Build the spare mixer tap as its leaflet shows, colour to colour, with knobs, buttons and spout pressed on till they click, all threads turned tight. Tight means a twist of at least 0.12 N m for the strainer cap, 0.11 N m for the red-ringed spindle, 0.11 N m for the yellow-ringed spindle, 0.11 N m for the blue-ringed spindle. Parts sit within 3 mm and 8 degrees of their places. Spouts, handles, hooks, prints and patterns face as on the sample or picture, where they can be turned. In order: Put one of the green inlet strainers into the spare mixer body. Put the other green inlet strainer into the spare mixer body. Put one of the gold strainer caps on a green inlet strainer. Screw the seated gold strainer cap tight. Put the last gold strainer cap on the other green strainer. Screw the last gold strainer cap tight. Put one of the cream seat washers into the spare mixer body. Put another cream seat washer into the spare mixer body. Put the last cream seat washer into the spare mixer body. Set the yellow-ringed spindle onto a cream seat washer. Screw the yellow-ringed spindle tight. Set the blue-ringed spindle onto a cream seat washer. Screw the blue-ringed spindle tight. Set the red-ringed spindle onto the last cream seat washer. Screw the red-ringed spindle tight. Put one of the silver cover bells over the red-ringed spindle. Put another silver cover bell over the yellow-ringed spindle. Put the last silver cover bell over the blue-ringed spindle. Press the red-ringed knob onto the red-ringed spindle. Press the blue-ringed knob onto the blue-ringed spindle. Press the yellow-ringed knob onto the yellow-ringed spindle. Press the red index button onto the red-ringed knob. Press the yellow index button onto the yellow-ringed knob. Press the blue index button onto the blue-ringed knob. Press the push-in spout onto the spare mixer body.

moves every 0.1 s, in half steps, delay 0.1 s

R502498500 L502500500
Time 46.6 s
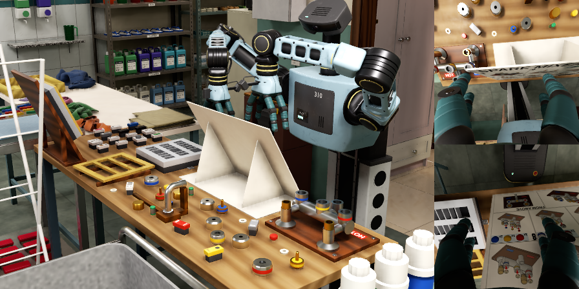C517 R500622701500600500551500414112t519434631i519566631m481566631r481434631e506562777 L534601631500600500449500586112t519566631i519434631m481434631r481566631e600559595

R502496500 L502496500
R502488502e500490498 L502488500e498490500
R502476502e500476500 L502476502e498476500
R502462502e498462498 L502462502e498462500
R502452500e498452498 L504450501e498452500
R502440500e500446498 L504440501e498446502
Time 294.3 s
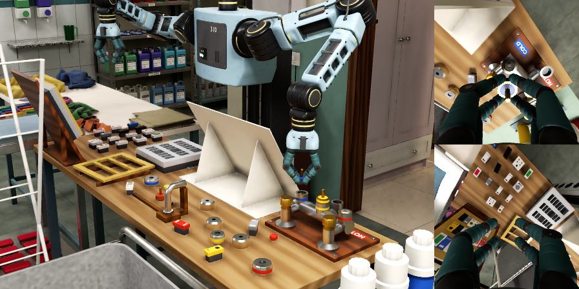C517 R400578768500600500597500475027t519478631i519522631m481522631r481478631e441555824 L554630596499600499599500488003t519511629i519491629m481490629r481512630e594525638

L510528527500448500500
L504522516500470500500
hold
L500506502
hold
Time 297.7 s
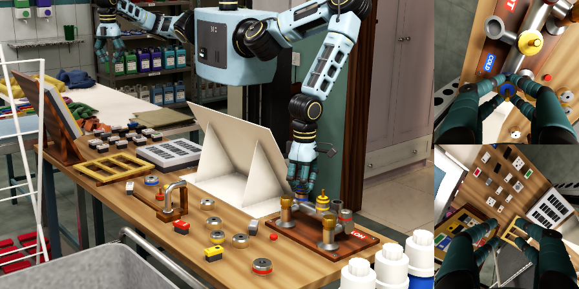C517 R400578768500600500597500475027t519478631i519522631m481522631r481478631e441555824 L556640602500600500449500414004t519511629i519490629m481490629r481511629e586520628

L498502498500642500500e488492487
L498502500500642500500
L498502500500640502500
L498502500500640502500e489494491
L498502500500640502500
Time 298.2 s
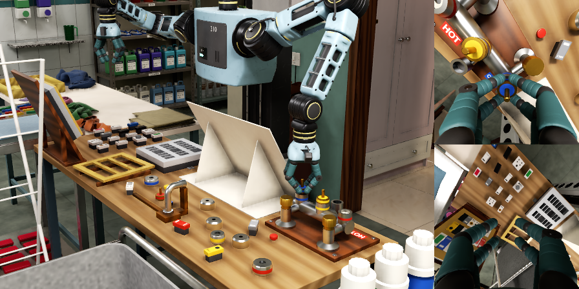C517 R400578768500600500597500475027t519478631i519522631m481522631r481478631e441555824 L556640601500600500401500512004t519510629i519490630m481490629r481511629e584518626

L498502500500642500500
L498502500500642500500
L498502500500642500500
L498502500500640502500e491496491
L498502502500640502500
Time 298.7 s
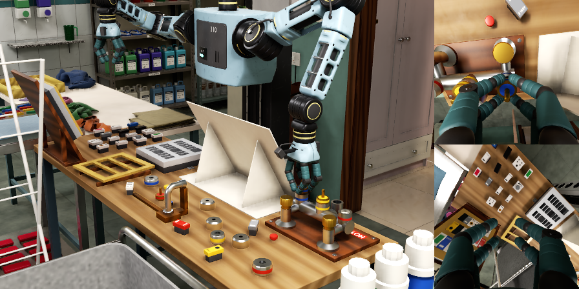C517 R400578768500600500597500475027t519478631i519522631m481522631r481478631e441555824 L556640601500600500460500592004t519510629i519490630m481490629r481511629e581516624

L498502502500634500500m500512495
L498502502500596500500t500498499i500507496m500506497r500493497
Lt500507501i500494500m500494500r500505500
Lt500514502i500486502m500486502r500513502
L498502502500504500500t499514502i500484502m500485502r500514502
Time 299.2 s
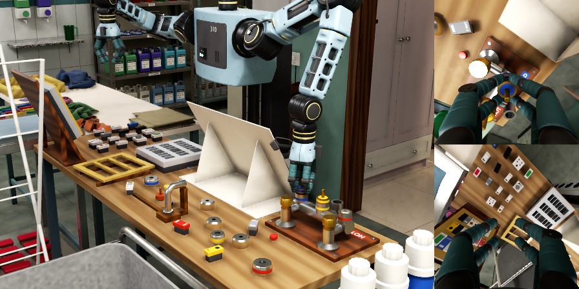C517 R400578768500600500597500475027t519478631i519522631m481522631r481478631e441555824 L556640601500600500540500592006t519512629i519489629m481489629r481512629e579515622

Lt499511501i500485502m500485502r500514502
L500500500t500504501i500493501m500494501r500506501
Lt500501500i500498500r500502500
Li500501500m500501500r500499500
hold
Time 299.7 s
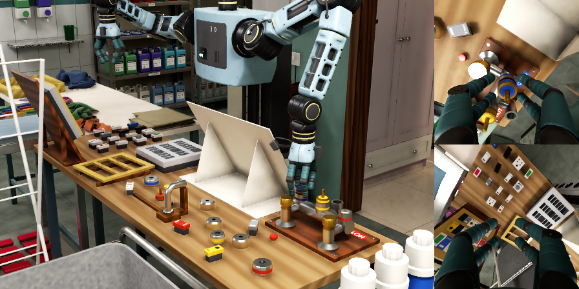C517 R400578768501600500597499475027t519478631i519522631m481522631r481478631e441555824 L556640601500600500542500591036t518526631i519474631m481474631r481526631e579515622

hold
L500500502500452500500
L500498502500406500500e511506511
L500498502500370500500
L502498500500362500500
L502500500500358500500e515508510
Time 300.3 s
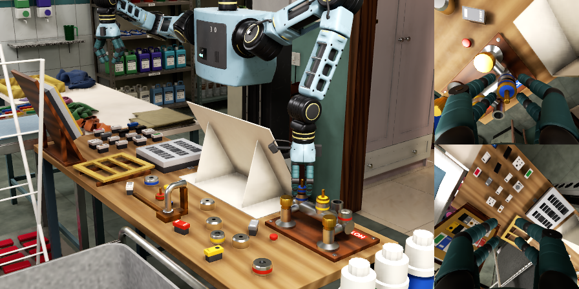C517 R400578768501600500597499475027t519478631i519522631m481522631r481478631e441555824 L556640601500600500510500599034t518525631i519475631m481474631r481525631e580516623

L502500500500358500500
L500500500500358500500
L502500502500360500500e513508510
L502498502500360500500
L500498500500358500500
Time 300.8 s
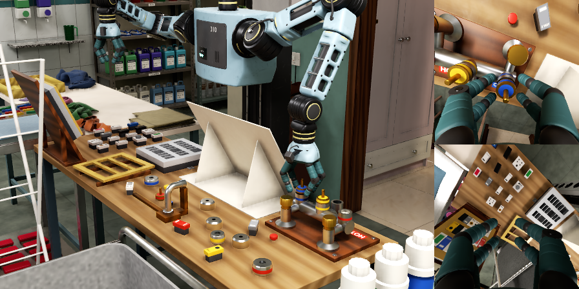C517 R400578768500600500597500475027t519478631i519522631m481522631r481478631e441555824 L556640601500600501413500549034t518525631i519475631m481474631r481525631e583517625

L502498502500358500500e514510512
L500500500500358500500
L500500500500360500500
L500500502500360500500e514512512
L500498500500358498500
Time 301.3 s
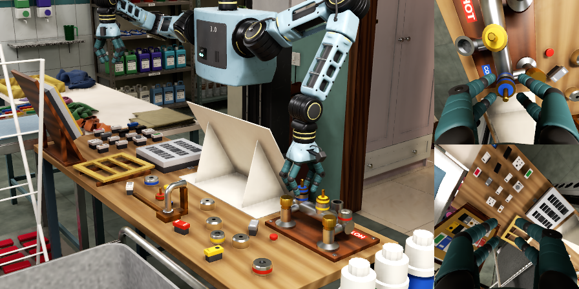C517 R400578768500600500597499475027t519478631i519522631m481522631r481478631e441555824 L556640601499600500414500448034t518525631i519475631m481474631r481525631e585519627

L500498500500358500500
L502498500502358500500
L502500500500358500500e514514512
L502500500500358500500
L500500502500360500500
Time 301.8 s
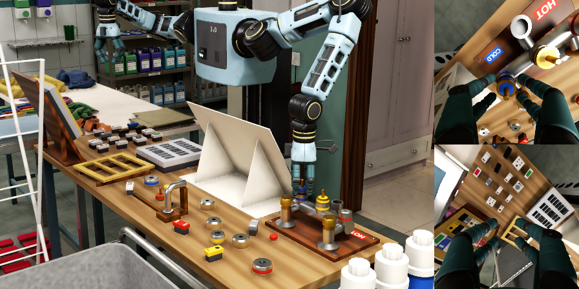C517 R400578768500600500597499475027t519478631i519522631m481522631r481478631e441555824 L556640601500600500503500400034t518525631i519475631m481474631r481525631e588521630

L500500502502360500500e516516514
L500500502502360500500t500496500i500504500m500504500r500496500
L500498500500358500500t500496499i500506499m500506499r500494499
L502498500500358500500t500496500i500504500m500504500r500496500e512516515
L500498500500358500500t500496499i500507498m500506498r500493498
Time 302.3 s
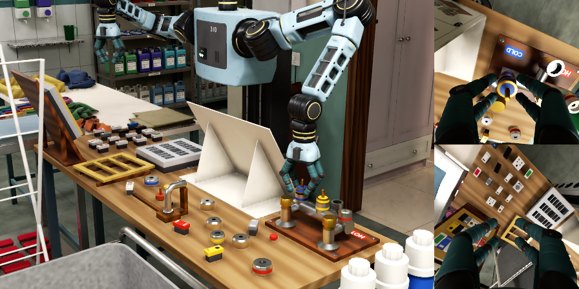C517 R400578768500600500597500475027t519478631i519522631m481522631r481478631e441555824 L556640601500600500583500444031t518524631i519476631m481476631r481524631e591525633

L500500500500366500500t500497500i500504500m500504500r500496500
L500500500500406500500t500494500i500505500m500506500r500495500e509514511
L502500500500450500500t500497499i500505499m500505499r500495499
L500500500t500497501i500503501m500502501r500497501
Lt500496501i500504501m500503501r500499501
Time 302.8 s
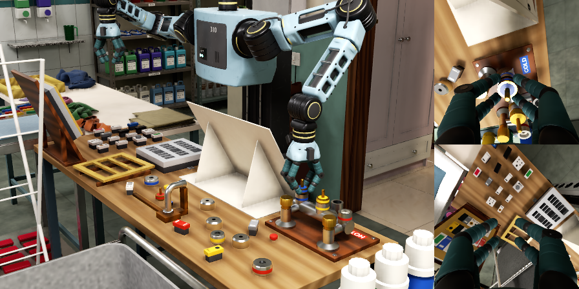C517 R400578768500600500597500475027t519478631i519522631m481522631r481478631e441555824 L556639601500600500594500534017t519517630i519484631m481484630r481516631e594527636

Lt500497501i500503501r500502501
Lt500495500i500504500m500504500
Lt500497498i500504498m500503498r500494498
Lt500494497i500510495m500508496r500487495
Lt500490495i500515493m500513494r500483493
L500500500500508500500t500492497i500511495m500510496r500488495
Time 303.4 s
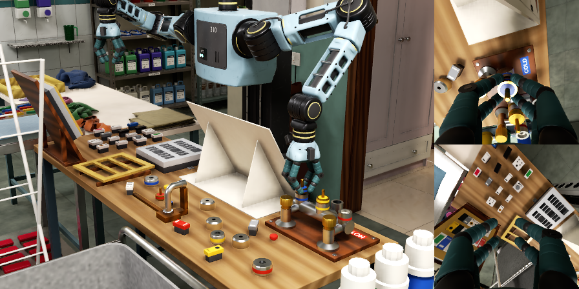C517 R400578768500600500597500475027t519478631i519522631m481522631r481478631e441555824 L556639601500600500593500536010t519514631i519488631m481487631r481516631e594528636

L500498500500548500500r500489496
L500498500500592500500t500494498
L500498500500626500500e488484487
L500498500500638500500t499493498i500512495m500510496r500488496
L500498500500642500500t499492497i500514494m500512495r500486495
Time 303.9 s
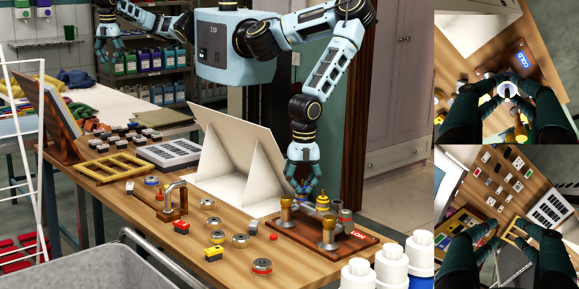C517 R400578768500600500597500475027t519478631i519522631m481522631r481478631e441555824 L556640601500600500600500493006t519511630i519489630m481489630r481513630e592526634

L500498500500642500500t499491496i500516492m500513494r500485493e488486487
L500498500500642500500
L500498500500642500500
L500498500500642500500r500486494e489488489
L498498500500642500500
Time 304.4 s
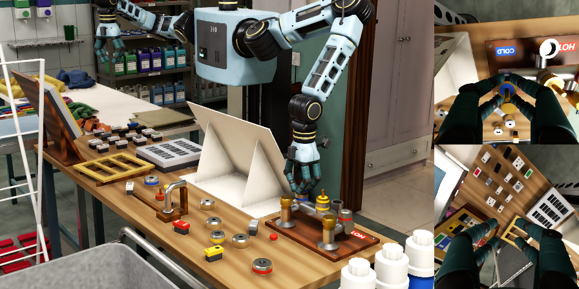C517 R400578768500600500597500475027t519478631i519522631m481522631r481478631e441555824 L556640602500600500552500415005t519511630i519490630m481490630r481511630e589523631

L498498500500640500500
L498498500500642500500e487488490
L498498500500642500500
L498498500500642502500
L498498500500642502500e489490491
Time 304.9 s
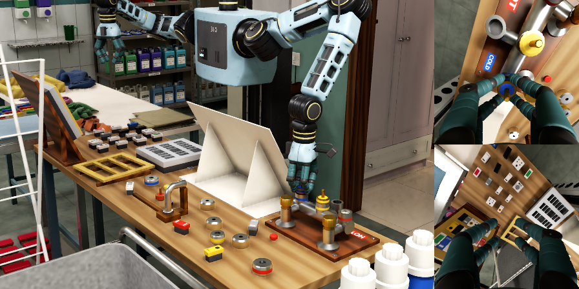C517 R400578768500600500597500475027t519478631i519522631m481522631r481478631e441555824 L556640602500600500442501418004t519510630i519490630m481490630r481511630e586520628

L498498500500640502500
L498498500498640500500
L498498500498642500500e489490491
L498498500498642500500
L498498500500642500500
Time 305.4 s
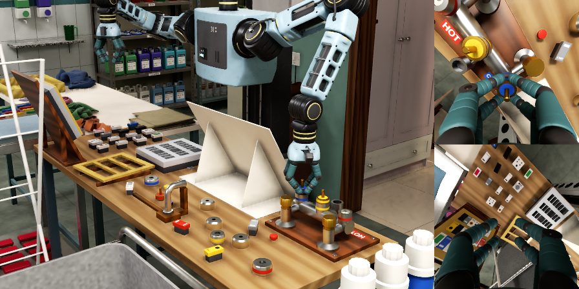C517 R400578768500600500597500475027t519478631i519522631m481522631r481478631e441555824 L556640601500600500400500510004t519510630i519490630m481490630r481511630e584518626

L498498500500642500500e489492493
L498498500500642500500
L498498500500642502500
L498498500500640500500e491494493
L498498500500640500500
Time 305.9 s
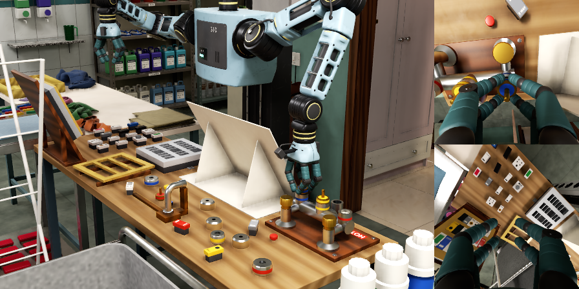C517 R400578768500600500597500475027t519478631i519522631m481522631r481478631e441555824 L556640601500600500460500592004t519510630i519490630m481490630r481511630e581516624

L498498502500634500500t499494498i500512495m500510496r500489496
L498498502500596500500t500498500i500504499m500503499r500496499
Lt500501500i500499500m500499500r500501500
Lt500503500i500497500m500497500r500503500
Lt500505500i500495500m500495500r500505500
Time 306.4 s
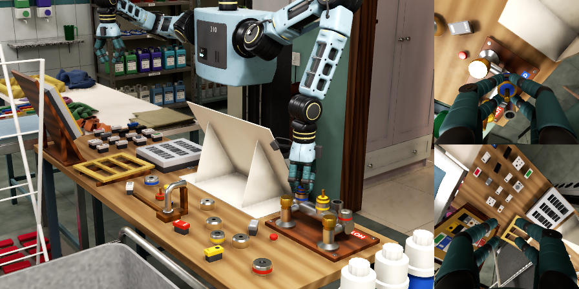C517 R400578768500600500597500475027t519478631i519522631m481522631r481478631e441555824 L556640601500600500541500591006t519511630i519489630m481489630r481513631e579515622

Lt499513500i500487500m500486501r500512500
Lt499515500i500484500m500484501r500514500
Lt499509501i500488501r500513500
L502500500500500500500i500496500m500495500r500504500
Lm500501500
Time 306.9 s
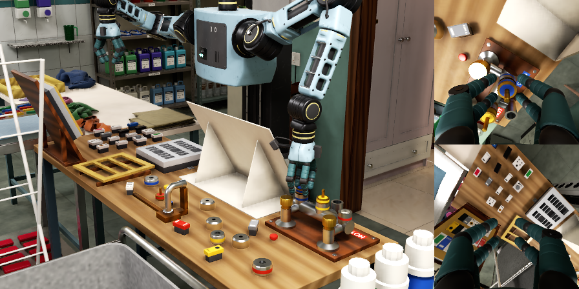C517 R400578768500600500597500475027t519478631i519522631m481522631r481478631e441555824 L556640601500600500542500591032t518525630i519476631m481476631r481524631e579515622

L502500500t500499500i500501500m500502500r500498500
Lr500498500
hold
hold
L502498500500452500500
L502500500500406500500e511506509
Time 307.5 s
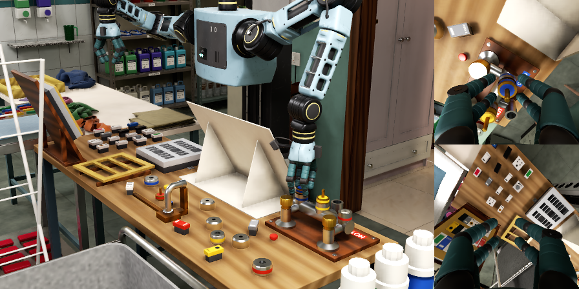C517 R400578768500600500597500475027t519478631i519522631m481522631r481478631e441555824 L556640601500600500542500591035t518525631i519474631m481475631r481525631e579515622

L502500500500370500500
L500500502500362500500
L502498502500358500500e513506510
L500498502500358500500
L500500500500358500500
